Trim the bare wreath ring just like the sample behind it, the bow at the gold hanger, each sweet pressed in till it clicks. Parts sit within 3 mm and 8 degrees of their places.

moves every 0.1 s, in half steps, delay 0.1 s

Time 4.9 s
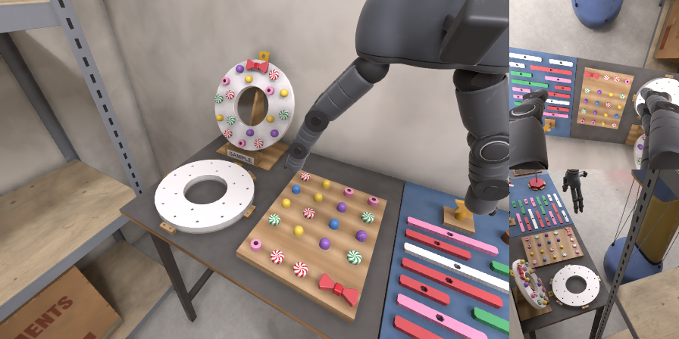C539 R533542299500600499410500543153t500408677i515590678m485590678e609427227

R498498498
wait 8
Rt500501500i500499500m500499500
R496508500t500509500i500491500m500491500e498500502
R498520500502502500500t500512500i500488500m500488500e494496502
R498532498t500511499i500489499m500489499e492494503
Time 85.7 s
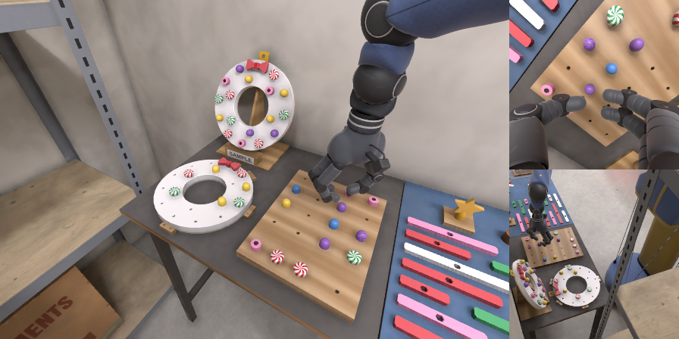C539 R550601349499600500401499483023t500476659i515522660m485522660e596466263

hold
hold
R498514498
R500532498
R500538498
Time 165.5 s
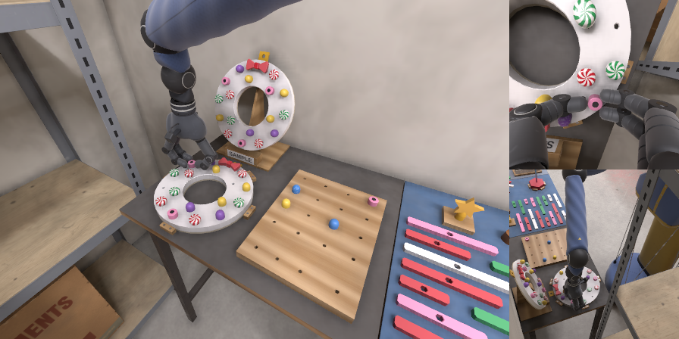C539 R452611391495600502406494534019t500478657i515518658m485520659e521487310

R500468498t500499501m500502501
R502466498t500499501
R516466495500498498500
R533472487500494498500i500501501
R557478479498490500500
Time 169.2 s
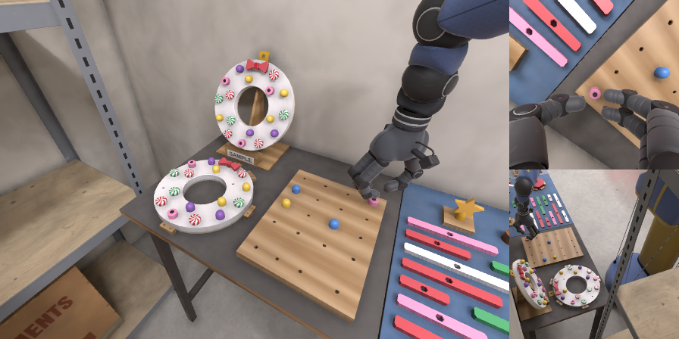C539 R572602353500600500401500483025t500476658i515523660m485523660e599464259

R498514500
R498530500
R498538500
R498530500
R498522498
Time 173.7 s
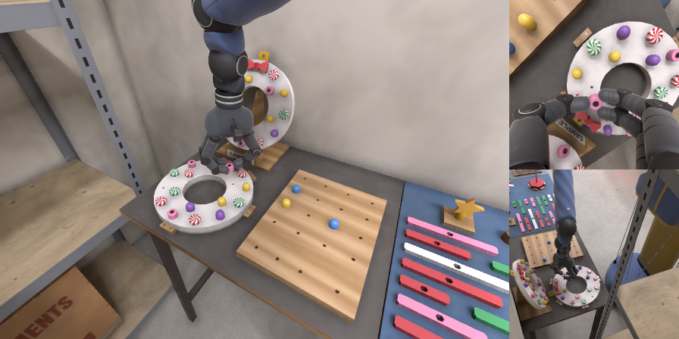C539 R483600372495600499403495475011t500482658i515516660m485516660e552468298

R498498498
R498500498
R502512494
R505526492
R505530492
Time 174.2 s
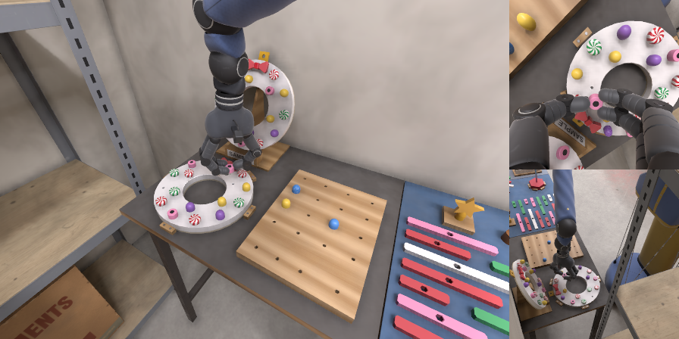C539 R483601372495600499403494475011t500482658i515516660m485516660e553469297

R502526496
R498524498
R496524498
R498514498
hold
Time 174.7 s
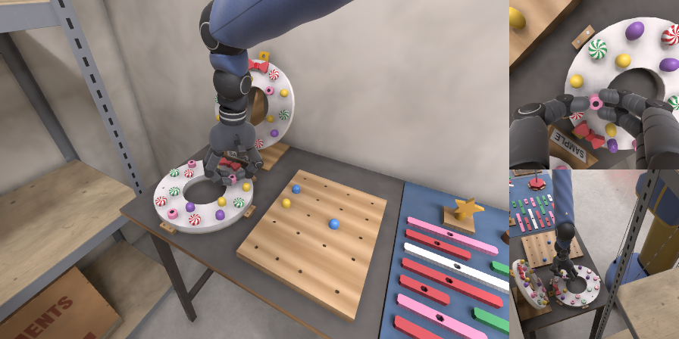C539 R484609371494600499403494475011t500482658i515516660m485516660e553475298

hold
hold
R498506498t500511495i500488493m500489494
R498514500t500514492i500486491m500486492
R498522500t500515492i500484491m500485492
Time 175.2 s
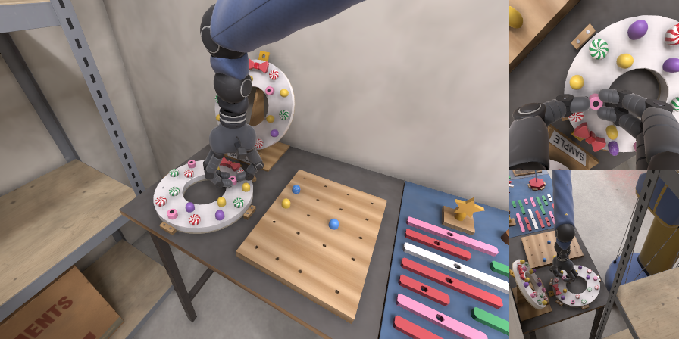C539 R484610371494600499403494475011t500482658i515516660m485516660e553476298

R498526500
R498526498t500516491i500485493m500486493
R498526500
hold
hold
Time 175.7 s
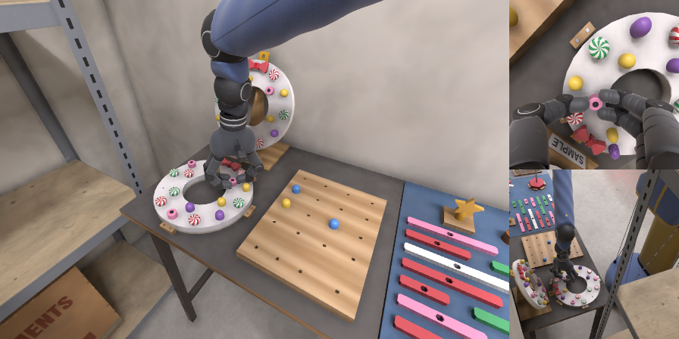C539 R484611371494600499403494475011t500482656i515516659m485516658e553477298

R498512498t500509496i500492497m500493497
R498502498t500500501i500499500m500499500
R498502498t500498500i500501500m500501500
R498500500t500497500i500503500m500503500
R498496498t500496500i500504500m500504500
R498490498m500504500
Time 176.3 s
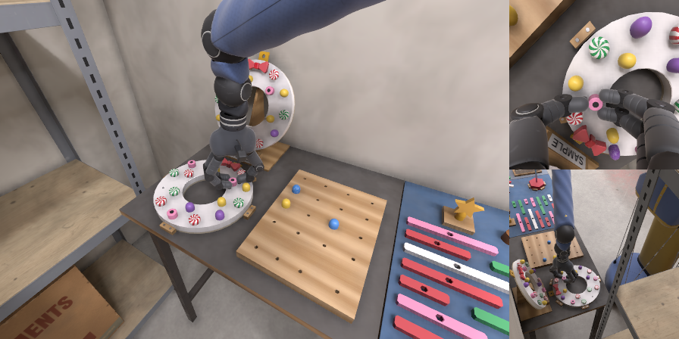C539 R484612371494600499403494475015t500480657i515517659m485517658e553477298

R498480498i500503500m500503500e498486500
R498472498t500499501i500503501m500503501
R498466498t500499501
R500466496t500500501i500501501m500501501
R511468491t500500501
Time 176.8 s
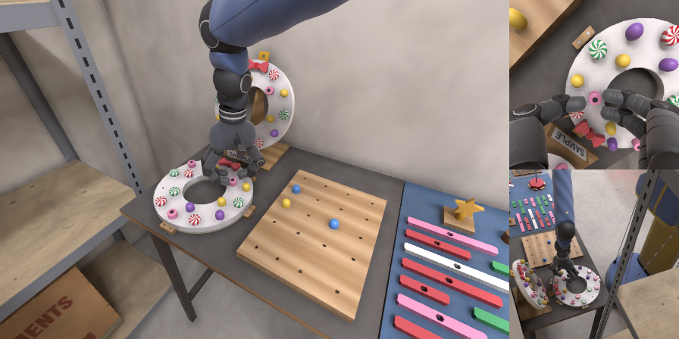C539 R484607371495600499403495475023t500477657i515522659m485522659e554473297

R527472482500500498500
R550480470500500496500
R567486459e554484468
R582490451500500498500e563480459
R588494447500500496500e568484452
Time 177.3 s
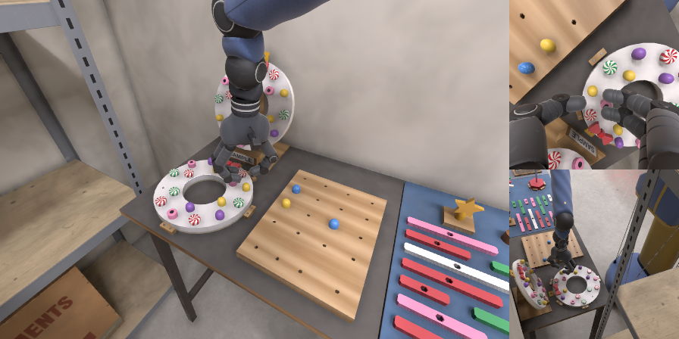C539 R495601365496600499403496475023t500476658i515522660m485522660e563467291

R582500449e564494453
R571504456500500496500
R552506468
R532506479
R517504489500500498500
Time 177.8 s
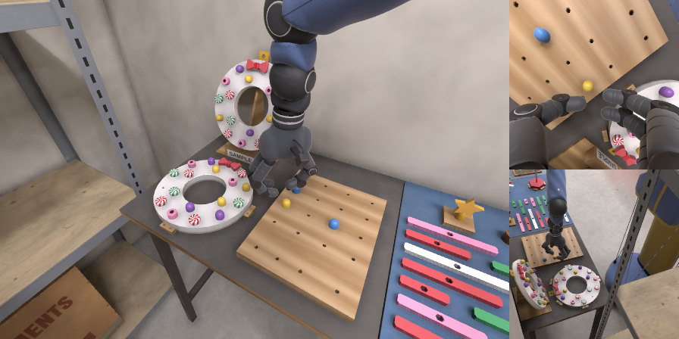C539 R515601353499600500403499475023t500476658i515522660m485522660e579464280

hold
hold
hold
R500514498
R504530498
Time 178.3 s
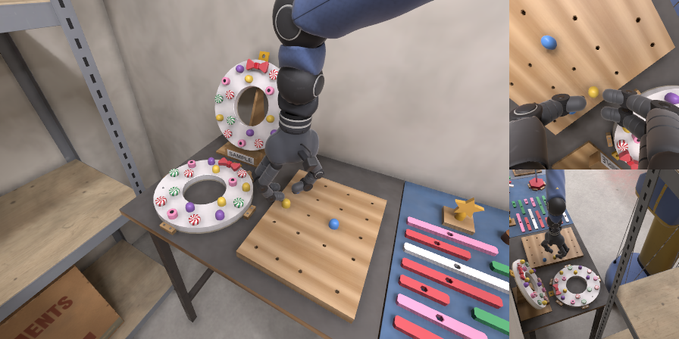C539 R518602352499600500403499475023t500476658i515522660m485522660e581465278

R502536498
R500532500
R498524500
R496516498
R496506498
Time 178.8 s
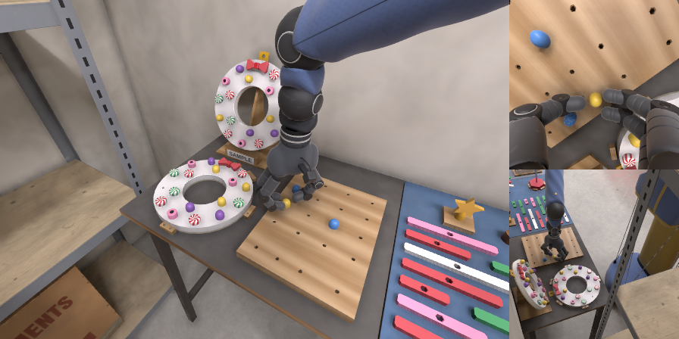C539 R519610352499600500403499475023t500476658i515522660m485522660e580471279

hold
hold
Rt500505500i500495500m500496500
hold
Rt500504500i500495500m500495500
Rt500503500i500495500m500496500
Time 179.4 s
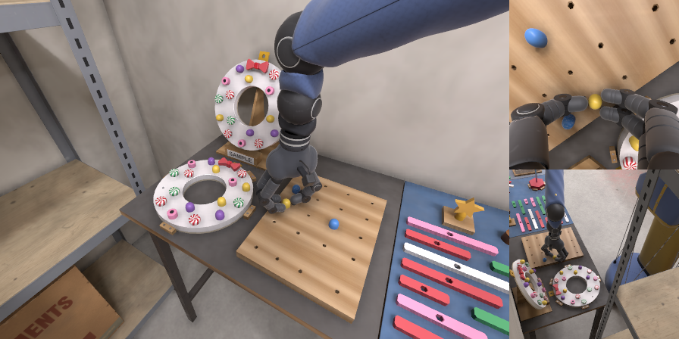C539 R518611352499600500403499475017t500480658i515519660m485519660e580471279

Rt500503500m500496500
Rt500500499i500500501m500500501
Rt500503497i500497498m500497498
Rt500507495i500494496m500494496
R498494498t500509495i500492495m500492495
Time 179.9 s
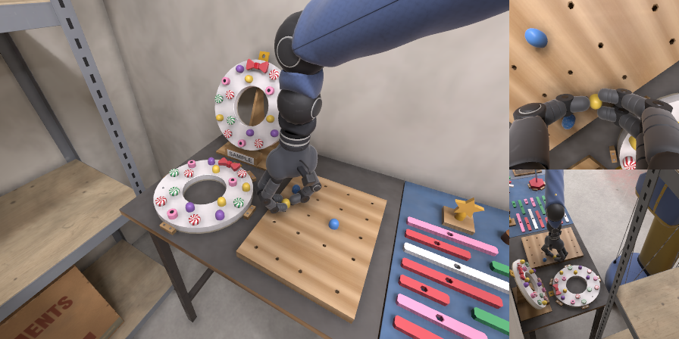C539 R518611352499600500403499475011t500482658i515515660m485516660e580471279

R498484498t500508496i500493496m500493496e496492502
R498474500i500492496m500492497e498484500
R498464500e502480496
R490460499t500508497e498478498
R474456502500498500500t500507497i500493497m500493497e490480505
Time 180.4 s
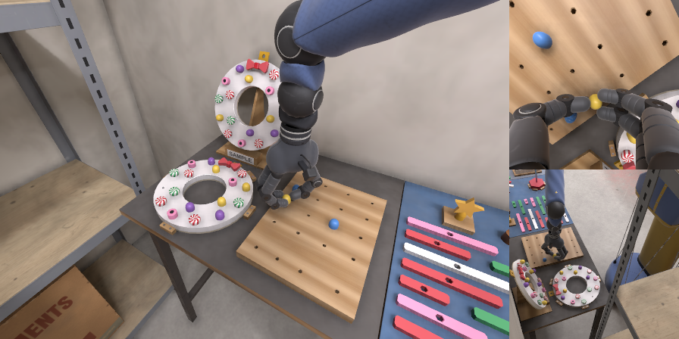C539 R518607352499600500403500475009t500483657i515514660m485515660e580468279

R450462508e474488520
R431474513498498500500t500506497i500494497m500494497e460496531
R413482519498496502500t500505498e447500540
R401490520i500495497m500495497
R395494518500498500500t500504498
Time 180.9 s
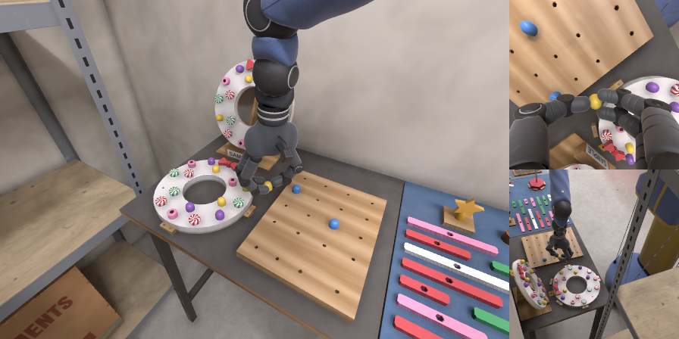C539 R504599355499600500404498473009t500483658i515514660m485515660e572464284

R391496519500498500500
R391496521500496502500e425514546
R391498519m500496498e421512544
R393498520500498502500e423514540
R391498521500496502500e419514539
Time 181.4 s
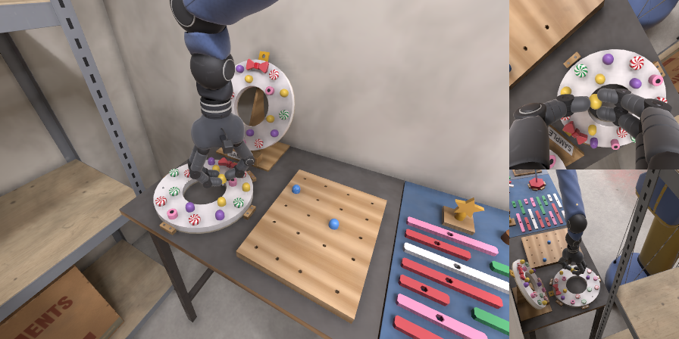C539 R476598360498600499405498470009t500483658i515514660m485515660e553466297

R391498521
R391498521500498502500
R399500518500498502500
R409500515502496502500
R427504512e435514519
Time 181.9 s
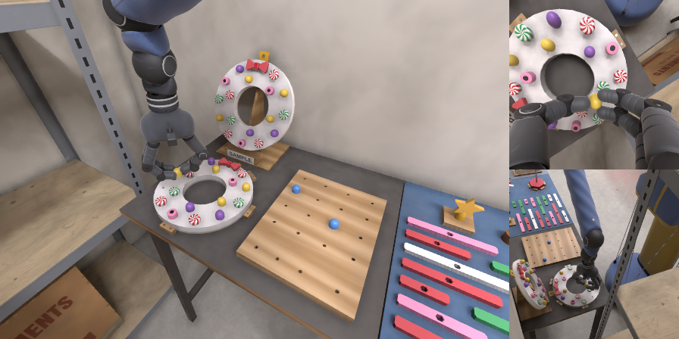C539 R448598366496600498405496468009t500483658i515514660m485515660e531470306

R449506510500498502500e455508512
R468504505e474508506
Rt500503499e490510503
hold
R500498498
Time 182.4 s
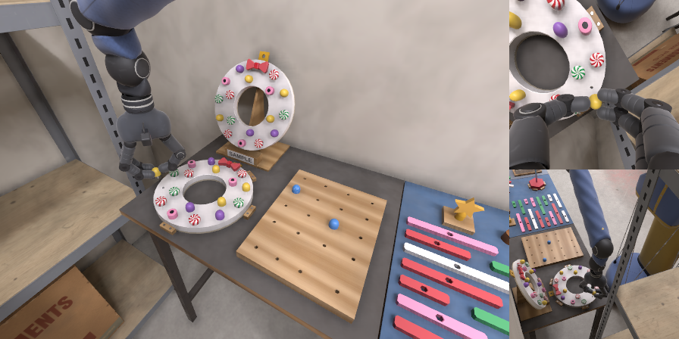C539 R436600369495600498406495466009t500483658i515514660m485515660e520471309

hold
hold
hold
R502498498
hold
hold
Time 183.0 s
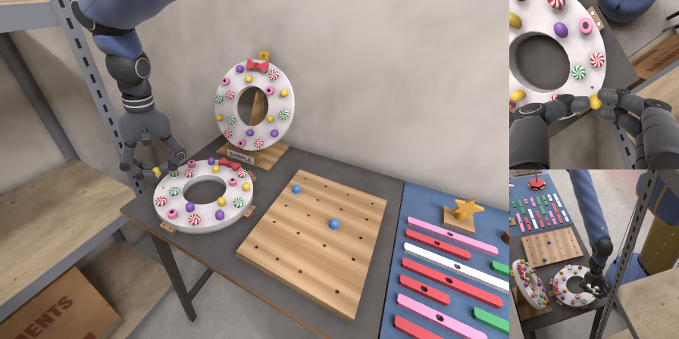C539 R436600369495600498406495466009t500483658i515514660m485515660e520472309

R498498498
hold
R498500498
R502512496
R505526492
R505530492
R504526494
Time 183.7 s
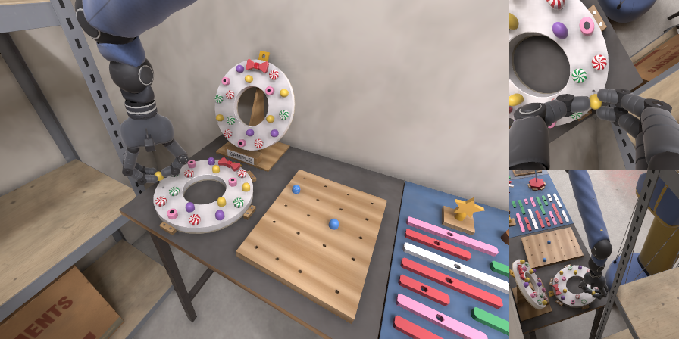C539 R437604368495600498406495466009t500483658i515514660m485515660e521474309

R500524496
R498524498
R498514498
R500504498
Rm500495497
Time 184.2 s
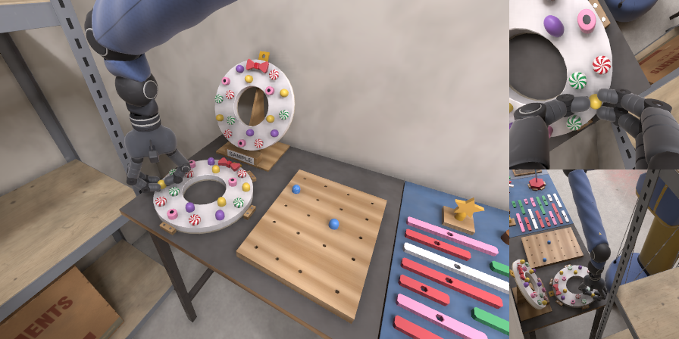C539 R437610367495600498406495466009t500483658i515514660m485515660e521478309

hold
Rt500505498i500494496m500494496
R498506498t500510495i500490494m500490494
R498514498t500515492i500486492m500486492
R498522498m500486491
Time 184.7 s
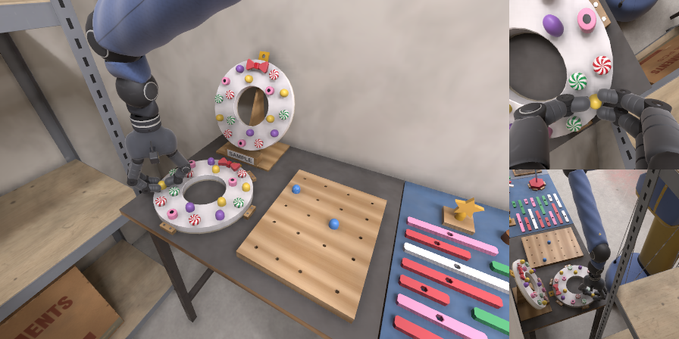C539 R437611367495600498406495466009t500483658i515514660m485515659e521479310

R500528500t500516492i500485492m500485492
R500528500t500517490m500486493
Ri500485493
hold
hold
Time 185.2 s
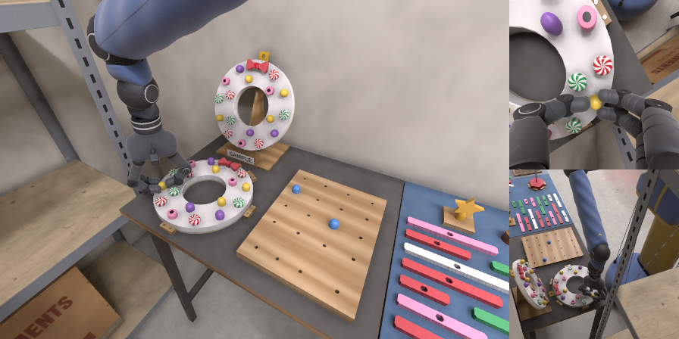C539 R437611367495600499406495466010t500483657i515514659m485515659e521480310

R498514498t500509496i500492497m500492497
R498504498t500500501i500499500m500499500
R498502498t500498500i500501500m500501500
R498500498t500497500i500503500m500503500
R498496498t500496500i500504500m500504500
R498492498t500496500i500504500m500504500
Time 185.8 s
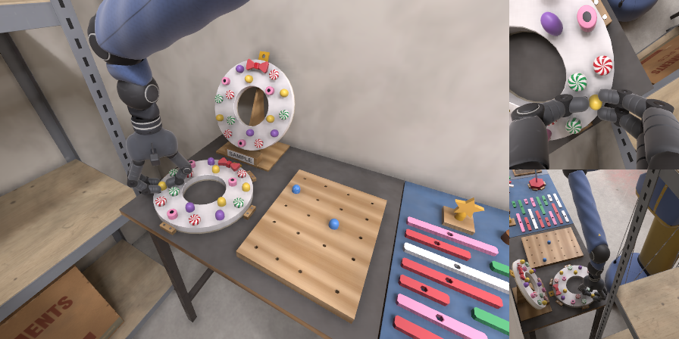C539 R437612367495600498406495466014t500480657i515516659m485517659e521480310

R500482498i500504500e498484500
R500472498t500498501i500504501m500503501
R498466498
R500464498t500496501i500505501m500505501
R511456493t500488502i500512501m500512501
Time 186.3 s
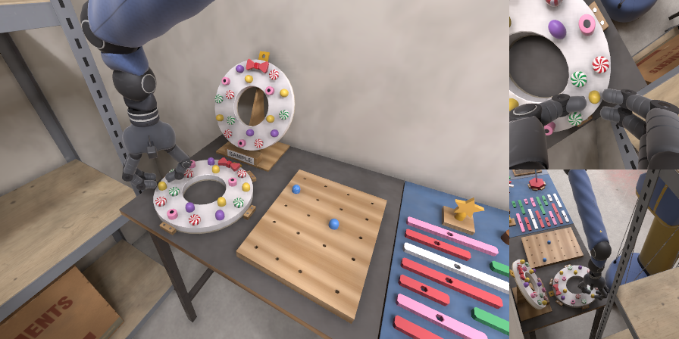C539 R437606367495600499406495466023t500476658i515521659m485521659e521476309

R525446488500500498500t500489502
R545442480t500493501
R560442471
R574444466500500500500t500500499e576456470
R579442464t500500499
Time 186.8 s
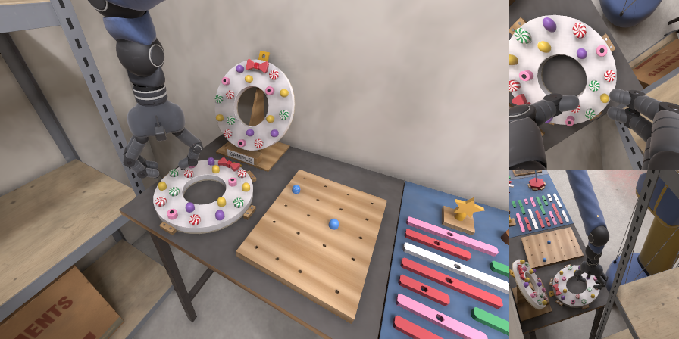C539 R449592362496600499406496466045t500465659i515533660m485533660e532466305

R581442463500500498500
R583446463
R583466463e571474460
R583486463498500498500e567482461
R581498463
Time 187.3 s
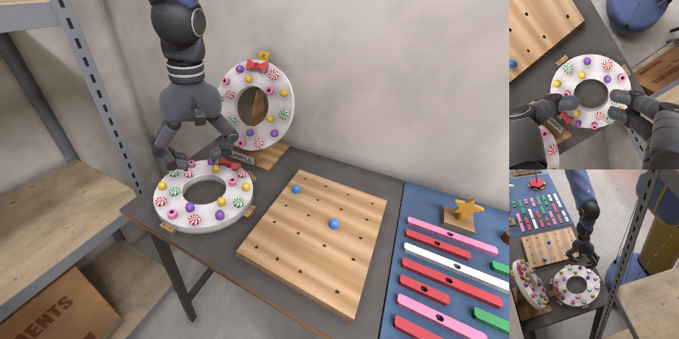C539 R471580353497600500406497466045t500465659i515533660m485533660e554455294

R583498463
R581498463500500498500
R581498463500500496500e561492455
R581498463e558490453
R579498464e558494451
